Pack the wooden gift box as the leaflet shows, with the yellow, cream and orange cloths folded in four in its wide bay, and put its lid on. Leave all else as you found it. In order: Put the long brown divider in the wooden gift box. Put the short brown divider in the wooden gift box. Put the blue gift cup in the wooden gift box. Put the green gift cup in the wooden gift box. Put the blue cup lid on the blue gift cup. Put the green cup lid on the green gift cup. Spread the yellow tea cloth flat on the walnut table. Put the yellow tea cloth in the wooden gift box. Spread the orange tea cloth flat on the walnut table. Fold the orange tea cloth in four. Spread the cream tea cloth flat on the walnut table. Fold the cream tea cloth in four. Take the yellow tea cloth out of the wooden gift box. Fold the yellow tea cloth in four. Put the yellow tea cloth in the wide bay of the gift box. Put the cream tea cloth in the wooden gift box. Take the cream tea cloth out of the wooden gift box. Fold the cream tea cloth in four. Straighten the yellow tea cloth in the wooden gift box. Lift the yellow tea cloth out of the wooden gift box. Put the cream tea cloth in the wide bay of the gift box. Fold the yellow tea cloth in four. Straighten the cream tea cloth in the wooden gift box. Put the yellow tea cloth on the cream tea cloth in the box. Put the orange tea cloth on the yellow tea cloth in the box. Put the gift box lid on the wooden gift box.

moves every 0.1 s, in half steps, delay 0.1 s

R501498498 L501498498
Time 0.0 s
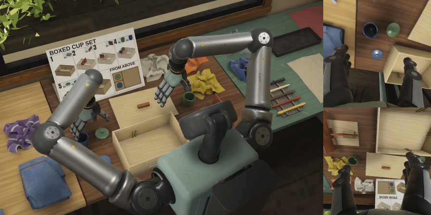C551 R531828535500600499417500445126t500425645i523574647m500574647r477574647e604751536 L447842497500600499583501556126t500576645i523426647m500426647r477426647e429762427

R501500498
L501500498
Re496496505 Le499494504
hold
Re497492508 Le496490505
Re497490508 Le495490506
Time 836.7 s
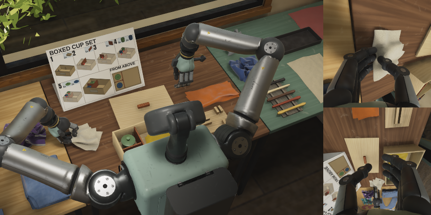C551 R537826552487599494543500410024t500478645i523520646m500520646r477520647e610745517 L422878509537591518582459540014t500516645i523486646m500484646r477489645e389781426

Lt500506500m500496500
Lm500499500
hold
hold
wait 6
L498486496499500502500
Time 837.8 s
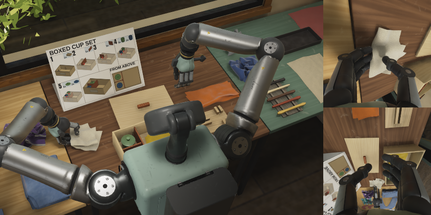C551 R537826552487599494543500410024t500478645i523520646m500520646r477520647e610745517 L422878509537591518582459540024t500521645i523480647m500480647r477480647e389781426

L492474494
L488460493499500504500
L486454492498498506500
L491458495496490505500
L496466499493482505500
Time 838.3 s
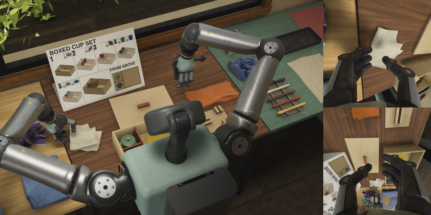C551 R537826552487599494543500410024t500478645i523520646m500520646r477520647e610745517 L419868507533593517582463543024t500521645i523480647m500480647r477480647e389776423

L502474504492476507500
L508484506494474508500
L509486507495472506500
L509486507493472505500
L508486506492472507500
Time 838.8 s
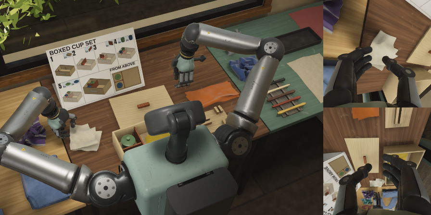C551 R537826552487599494543500410024t500478645i523520646m500520646r477520647e610745517 L420863509523596518570471565024t500521645i523480647m500480647r477480647e390774425

L509486507492472507500
L509486507493472505500
L509488507493472505500
L508488506492472507500e515482530
L508488506492472507500
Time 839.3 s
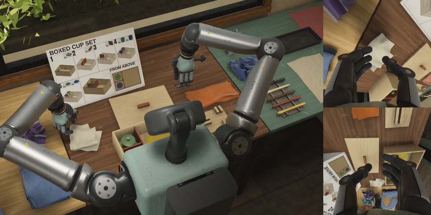C551 R537826552487599494543500410024t500478645i523520646m500520646r477520647e610745517 L422860512512598516552480583024t500521645i523480647m500480647r477480647e393770431

L509488507493472505500
L509490507493472505500
L511494509493474505500
L515500510493474502500
L517506511494472501500
